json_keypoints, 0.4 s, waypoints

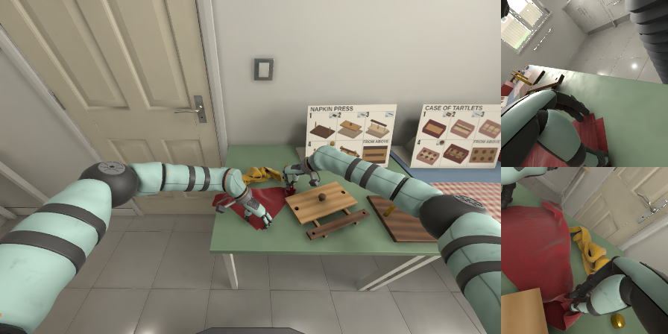R 612 -156 59, 0 0 -100, 57 82 0, 0, tips 12 31 106, 20 39 105, 6 41 107. L 469 -23 13, -1 -2 -100, 34 94 -2, 55, tips 12 -6 104, 20 -73 106, 5 -73 105. Base. Head 0 34. Camera 151 -1 569, 74 0 -67, 0 -100 0
{"right": {"points": [612.7, -156.2, 179.1, 606.8, -164.2, 59.1, 618.2, -147.8, 59.1], "thumb": [11.9, 30.8, 105.8], "index": [20.4, 39.3, 104.6], "middle": [5.6, 41.5, 106.6]}, "left": {"points": [469.7, -20.4, 132.7, 481.1, 12.6, 11.9, 456.1, -57.9, 13.5], "thumb": [12.5, -5.6, 104.5], "index": [19.6, -73.1, 105.5], "middle": [5.2, -72.8, 105.2]}, "base": [0.0, 0.0, 0.000], "head": [0.001, 0.599]}

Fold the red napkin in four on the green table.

{"right": {"points": [613.4, -155.8, 178.6, 607.4, -163.9, 58.6, 618.8, -147.5, 58.6], "thumb": [13.3, 44.1, 101.8], "index": [18.5, 34.6, 103.1], "middle": [4.7, 35.3, 103.5]}, "left": {"points": [468.4, -24.7, 129.9, 481.9, 14.5, 8.9, 452.1, -69.1, 11.0], "thumb": [12.6, 3.8, 104.5], "index": [19.7, -79.2, 105.6], "middle": [5.3, -80.1, 105.2]}, "base": [0.1, 0.1, 0.000], "head": [0.001, 0.596]}
